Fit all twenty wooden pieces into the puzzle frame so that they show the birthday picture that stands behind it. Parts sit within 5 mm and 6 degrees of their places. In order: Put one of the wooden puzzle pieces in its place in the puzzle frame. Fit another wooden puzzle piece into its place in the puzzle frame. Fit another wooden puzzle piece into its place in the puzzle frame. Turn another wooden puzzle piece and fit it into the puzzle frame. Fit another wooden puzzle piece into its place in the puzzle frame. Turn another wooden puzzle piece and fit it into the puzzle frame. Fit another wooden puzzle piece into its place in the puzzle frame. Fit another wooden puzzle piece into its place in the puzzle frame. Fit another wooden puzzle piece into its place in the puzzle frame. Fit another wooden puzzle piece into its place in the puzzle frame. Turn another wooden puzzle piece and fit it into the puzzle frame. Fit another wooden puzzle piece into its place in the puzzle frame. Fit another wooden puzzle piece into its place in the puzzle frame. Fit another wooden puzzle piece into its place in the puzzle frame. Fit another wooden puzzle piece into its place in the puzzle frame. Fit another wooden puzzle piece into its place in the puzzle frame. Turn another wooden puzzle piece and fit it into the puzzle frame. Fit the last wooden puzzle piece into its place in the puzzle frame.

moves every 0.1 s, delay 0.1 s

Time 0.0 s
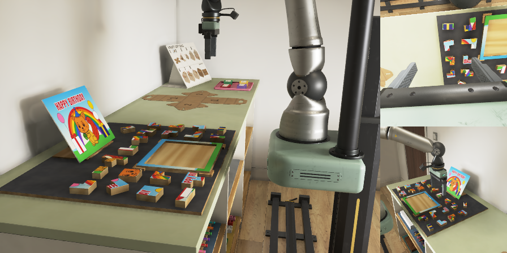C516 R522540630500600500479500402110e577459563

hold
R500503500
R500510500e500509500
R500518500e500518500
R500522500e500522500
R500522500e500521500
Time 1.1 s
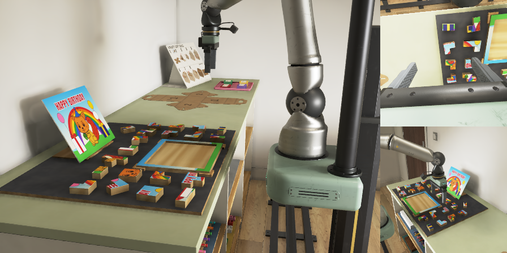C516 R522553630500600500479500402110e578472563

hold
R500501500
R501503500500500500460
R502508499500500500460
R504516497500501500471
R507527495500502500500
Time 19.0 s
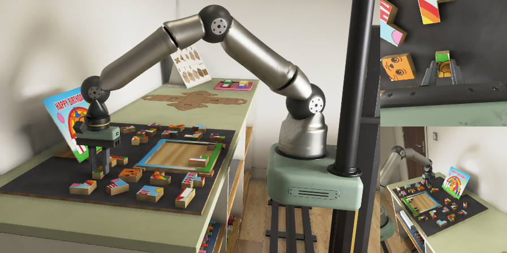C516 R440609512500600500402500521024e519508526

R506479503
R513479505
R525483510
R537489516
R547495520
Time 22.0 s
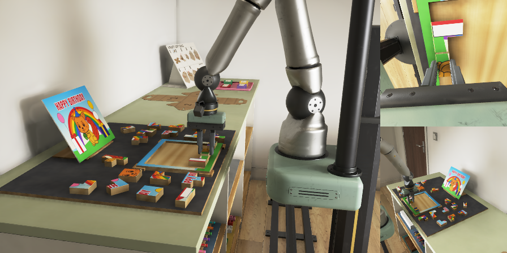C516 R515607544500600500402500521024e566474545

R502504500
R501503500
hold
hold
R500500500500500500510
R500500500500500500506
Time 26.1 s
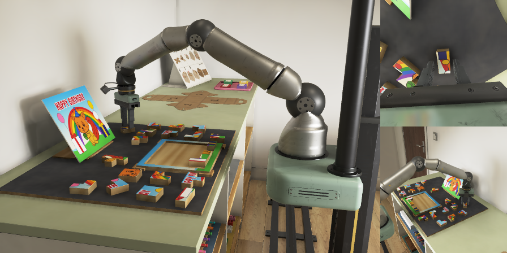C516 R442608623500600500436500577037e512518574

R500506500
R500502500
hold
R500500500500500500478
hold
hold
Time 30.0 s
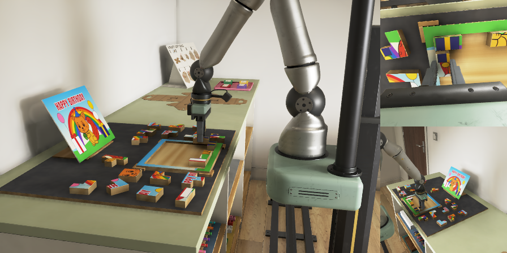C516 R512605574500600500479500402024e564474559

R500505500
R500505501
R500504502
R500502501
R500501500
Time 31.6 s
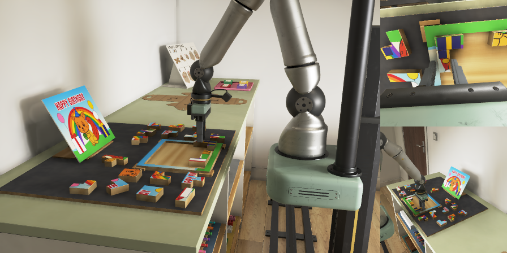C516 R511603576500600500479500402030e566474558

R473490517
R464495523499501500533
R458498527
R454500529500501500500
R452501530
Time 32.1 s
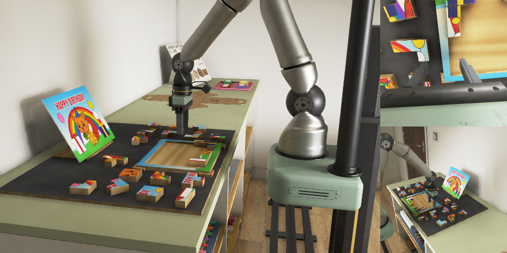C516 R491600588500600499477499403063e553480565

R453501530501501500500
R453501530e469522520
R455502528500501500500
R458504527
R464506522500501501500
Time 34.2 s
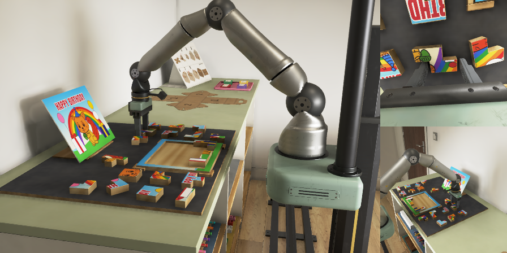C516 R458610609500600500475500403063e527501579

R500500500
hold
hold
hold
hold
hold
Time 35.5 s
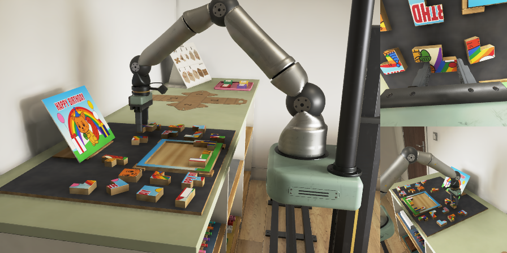C516 R459602606500600500475500403050e531496577

R520489464
R526495454500499500500
R529499448
R530500446500499499500
R530500446500499499500
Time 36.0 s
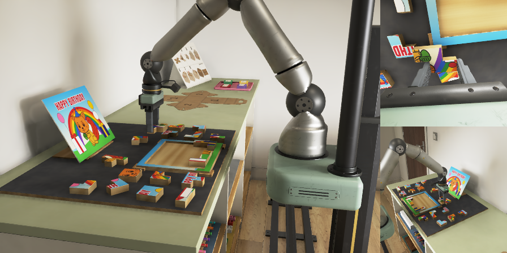C516 R473599581500600500476500403050e542485564

R530499446
R530499447
R530500447499499500500
R530501447
R528503449500499499500
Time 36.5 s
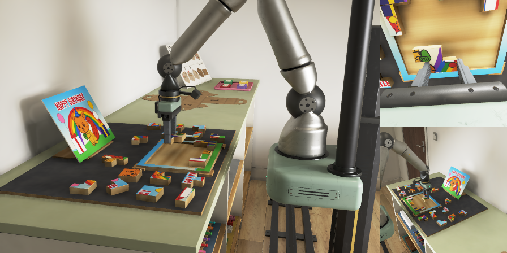C516 R490599551499600500478500403050e555477552

R525505454500499499500
R520506465
R514506477
R506505488
R502504495
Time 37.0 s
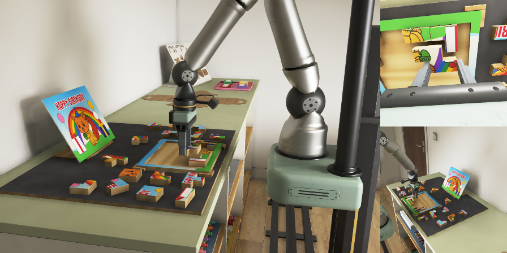C516 R499602535500600500478500402050e558476547

hold
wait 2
R500501501
R500503500500499500500
R500505500
R500506500
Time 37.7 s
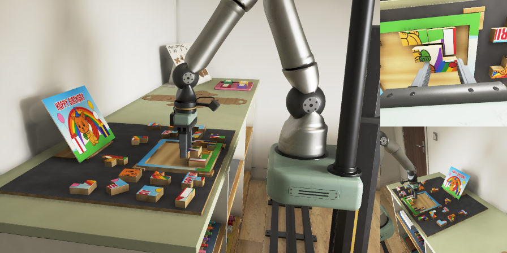C516 R500604535500600500479500402050e557476547

R501508499
R501510498
R501508499
R500506500
hold
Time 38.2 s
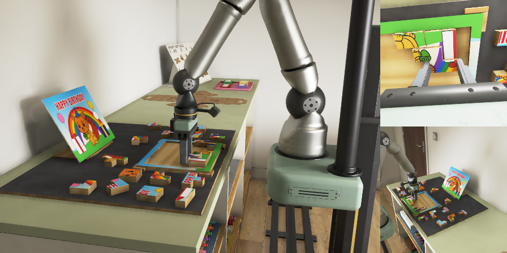C516 R500608534500600500479500402050e553478547

R500501500
hold
hold
R500500500500500500510
R500500500500500500506
hold
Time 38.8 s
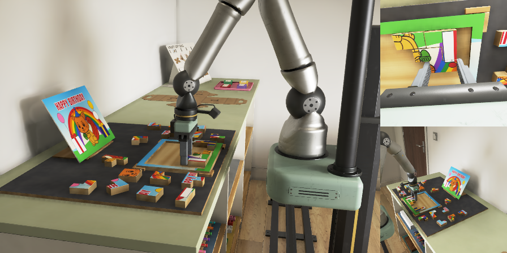C516 R500609534500600500479500402060e553478547

hold
R500499500
R500494500
R500488499
R500484495
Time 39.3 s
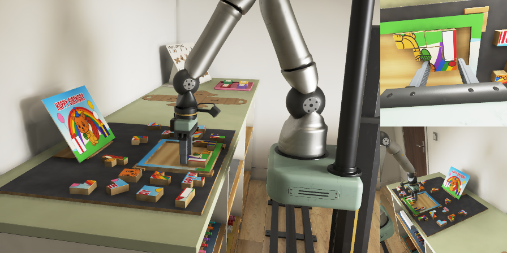C516 R500606534500600500479500402056e556477547

R500483489500501500500
R500487478
R500492466500502500533
R500497456500503500500
R500499449500503500500
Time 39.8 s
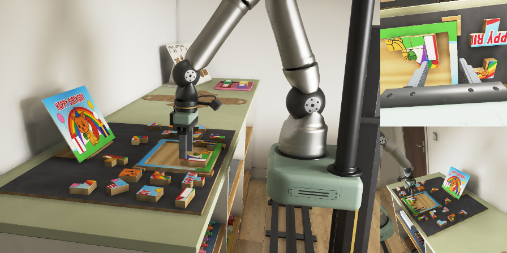C516 R500600519500600500476500403089e558476542

R500500446500502500500
R500500446500502500500
R500501446500503500500
R500502446500503500500
R501503449499502500500
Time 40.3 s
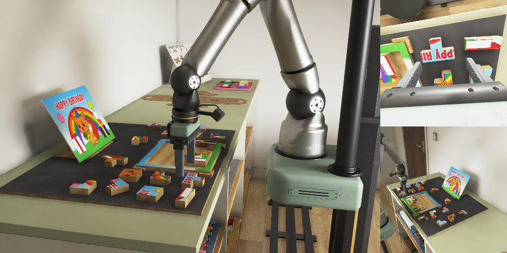C516 R500600489500600501471501404089e552480531

R501505454499502500500
R500506465500502500500
R500506477
R500505488
R500504496
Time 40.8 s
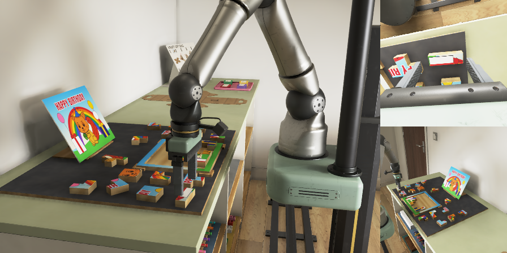C516 R501603473500600501469501405089e548485521

hold
hold
hold
R499507500
R499513500
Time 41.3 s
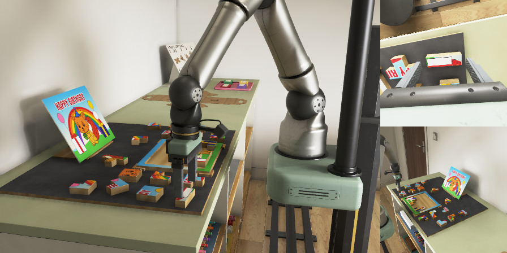C516 R500605473500600500469500405089e547486521

R499514500
R500511500
R500506500
R500502500
hold
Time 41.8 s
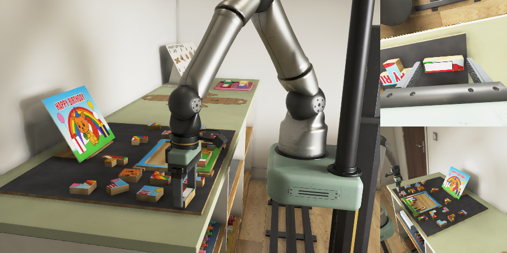C516 R500609473500600500469500405089e545488519

R500500500500499500478
hold
hold
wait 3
R500493500
R500485501500501500500
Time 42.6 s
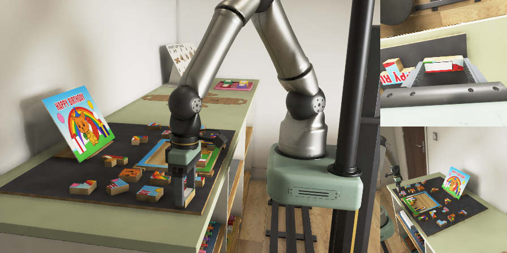C516 R500609473500600500470501405076e545487520

R500479506500505500500
R501478513500511500500
R502483525500521500500
R503490536500530500500
R503496545500538500500
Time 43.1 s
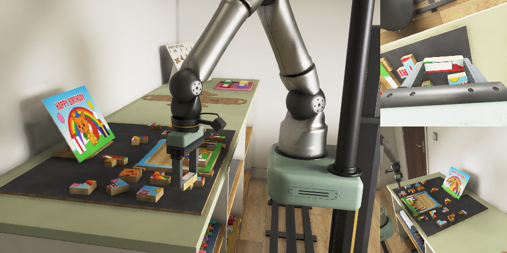C516 R501599481500600500448500415076e553481526

R504499551500543500500
R504500554500545500500
R504501554500545500500
R504503550501542500500
R504504545501538500500
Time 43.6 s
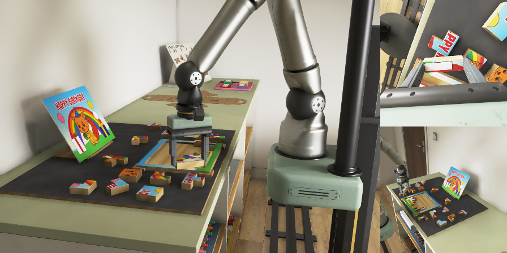C516 R503599509500600499402500480076e562476535

R502505535500530500500
R502506524500520500500
R501506512501510500500
R500504504
hold
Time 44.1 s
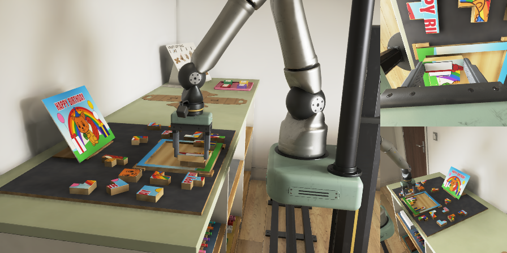C516 R504602523500600500402500521076e562475537

R500500500500500500500
hold
hold
R500502499
R500504499
R500505500
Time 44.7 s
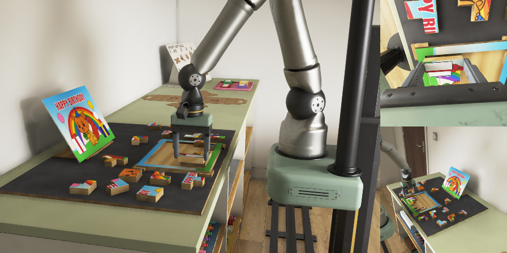C516 R504603523500600500402500521076e561476537

R500505501
R501506501
R501506501
R500506501
R500506501
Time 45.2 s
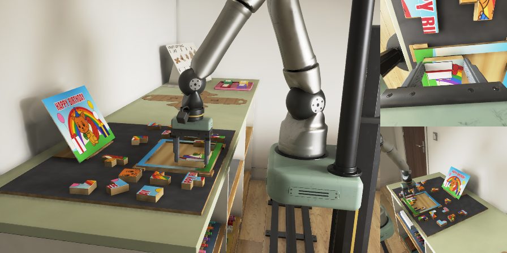C516 R504606523500600500402500521076e559477536

R501505500
R501504499
R501502499
hold
hold
R500501500500500500510
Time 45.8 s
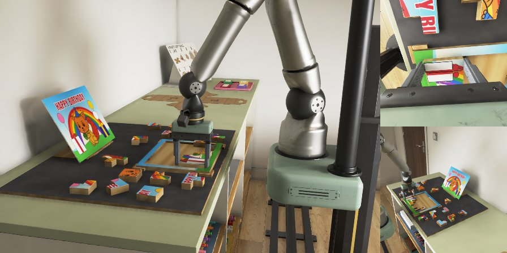C516 R504608523500600500402500521076e558477536

R500501500500500500506
hold
hold
R500497500
R500491500
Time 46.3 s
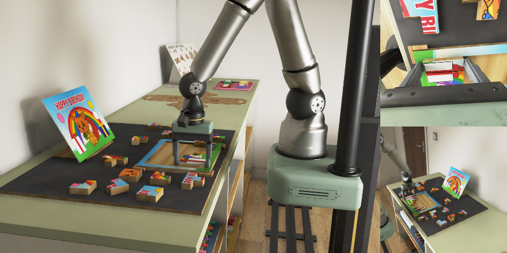C516 R504608523500600500402500521082e558477536

R496486499
R490484497
R480486494
R467490490500499500500
R455495487500498500481
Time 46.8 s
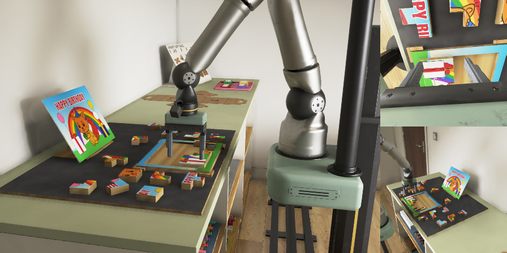C516 R496600520500600500402500521082e557477535

R446499484
R444502483500499500500
R446505484500498500500
R456506487
R468507490
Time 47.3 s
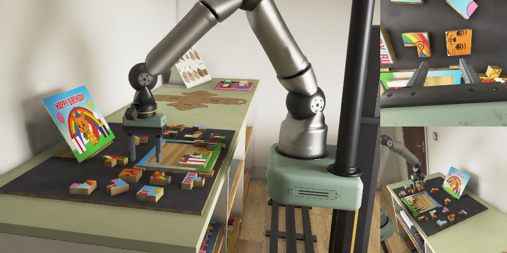C516 R467602512501600500402501518063e538489528

R481506494499499501500
R492504497
R498502499
R500501500
hold
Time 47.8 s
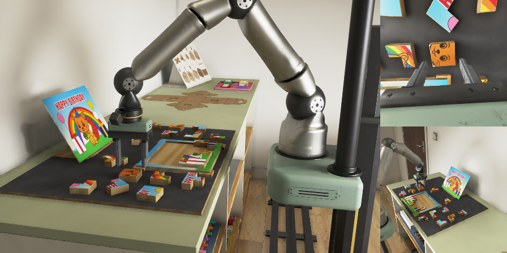C516 R462604510500600500401500517063e534492527

hold
hold
R500507500
R500514500
R500515500
R501512500
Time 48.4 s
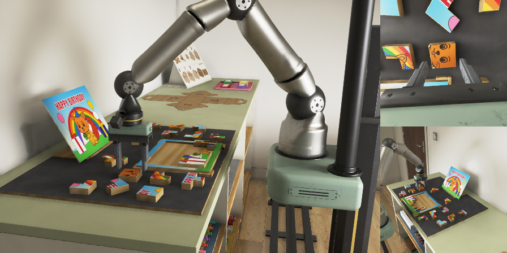C516 R462608510500600500401500517063e532494526

R500507500
hold
R500500500
R500500500500500500478
R500500500
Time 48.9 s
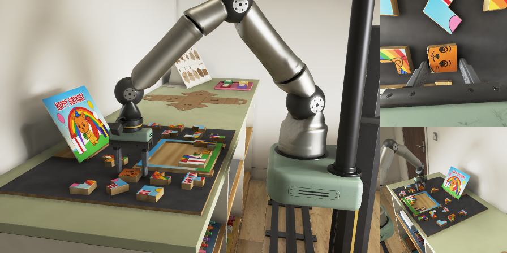C516 R462610510500600500401500517060e531495526

hold
hold
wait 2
R500492500
R501484501
R504479504
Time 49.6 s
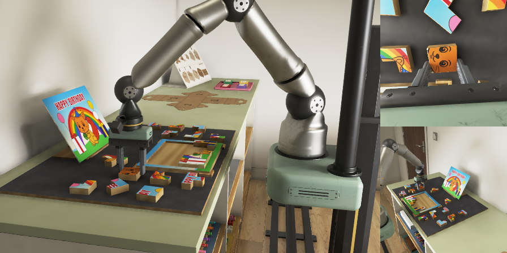C516 R463607511500600500401500517050e533493527

R510479510
R519483520500501500500
R527490530
R533495537500501499500
R538498541501501499500
